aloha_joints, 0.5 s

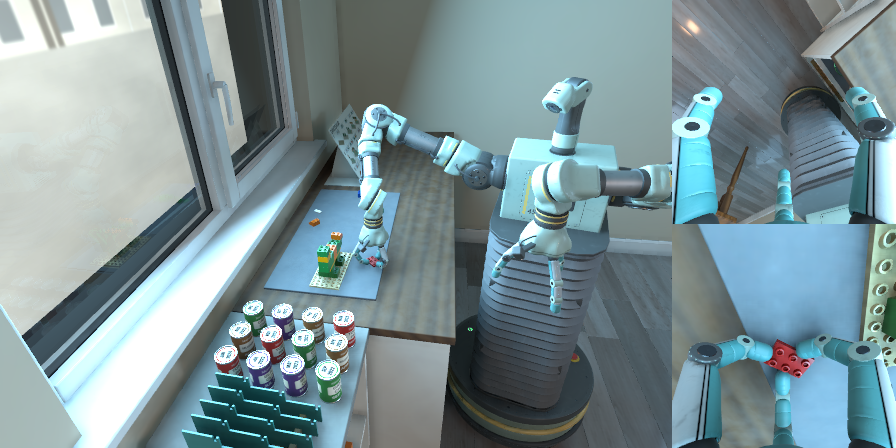R joints -3 115 -28 123 -98 60 -50, 290 -488 11, 0 0 -100, -52 -86 0, 32, tips 0 -23 132, 22 10 133, -22 11 133. L joints 118 6 -98 72 -100 115 -63, 510 -16 240, 0 0 -100, 0 -100 0, 142, tips 0 82 147, 71 -41 147, -71 -41 147. Torso joints 232. Base. Camera 1325 -52 841, -75 -41 -51, -44 89 -7
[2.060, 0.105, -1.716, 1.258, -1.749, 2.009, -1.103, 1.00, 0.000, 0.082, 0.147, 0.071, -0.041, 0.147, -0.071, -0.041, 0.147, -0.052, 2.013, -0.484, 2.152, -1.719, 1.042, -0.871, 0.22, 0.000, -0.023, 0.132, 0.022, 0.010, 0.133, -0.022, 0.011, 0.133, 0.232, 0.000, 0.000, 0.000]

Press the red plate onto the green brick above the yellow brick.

[2.060, 0.105, -1.716, 1.257, -1.749, 2.009, -1.104, 1.00, 0.000, 0.082, 0.147, 0.071, -0.041, 0.147, -0.071, -0.041, 0.147, -0.143, 2.109, -0.219, 1.827, -1.464, 1.300, -0.909, 0.12, 0.000, -0.019, 0.130, 0.008, 0.007, 0.126, -0.010, 0.006, 0.126, 0.232, 0.000, 0.000, 0.000]
